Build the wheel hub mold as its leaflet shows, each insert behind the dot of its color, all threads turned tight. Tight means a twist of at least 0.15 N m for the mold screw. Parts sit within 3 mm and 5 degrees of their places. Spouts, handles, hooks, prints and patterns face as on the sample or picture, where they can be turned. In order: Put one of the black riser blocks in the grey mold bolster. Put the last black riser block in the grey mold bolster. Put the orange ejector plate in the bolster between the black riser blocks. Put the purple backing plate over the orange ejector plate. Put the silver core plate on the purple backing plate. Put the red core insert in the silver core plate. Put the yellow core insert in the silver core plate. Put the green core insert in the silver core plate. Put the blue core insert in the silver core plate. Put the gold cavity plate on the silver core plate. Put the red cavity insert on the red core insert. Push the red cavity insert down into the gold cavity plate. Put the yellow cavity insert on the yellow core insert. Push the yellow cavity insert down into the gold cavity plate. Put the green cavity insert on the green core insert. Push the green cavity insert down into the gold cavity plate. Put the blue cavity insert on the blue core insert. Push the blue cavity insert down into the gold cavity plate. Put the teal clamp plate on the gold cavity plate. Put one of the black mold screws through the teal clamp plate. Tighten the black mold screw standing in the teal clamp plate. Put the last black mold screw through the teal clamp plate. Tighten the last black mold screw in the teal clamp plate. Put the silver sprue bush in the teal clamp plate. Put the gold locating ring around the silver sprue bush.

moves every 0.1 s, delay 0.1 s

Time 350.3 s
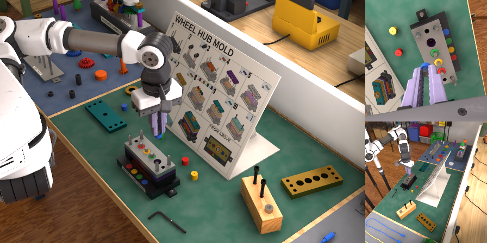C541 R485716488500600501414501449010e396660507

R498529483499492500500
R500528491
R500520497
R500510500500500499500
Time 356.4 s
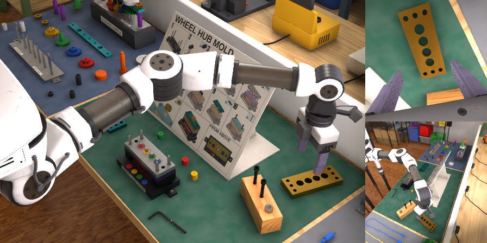C541 R580730477500600499530500405074e490670481

R506518501
R501509501
R500503500500500499500
hold
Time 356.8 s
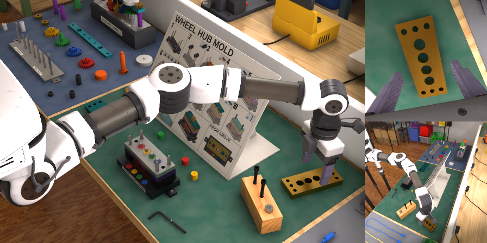C541 R584738478501600500534500406074e493675479

hold
R500505501
R500510502
R500516502501499500500
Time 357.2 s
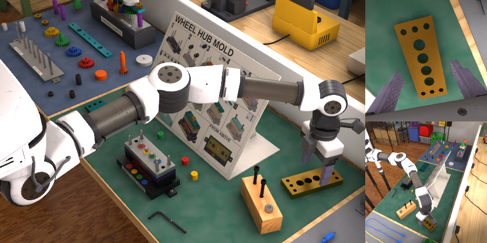C541 R584739478502600500534499406074e492675479

R500519501
R500518500
R500513500
hold
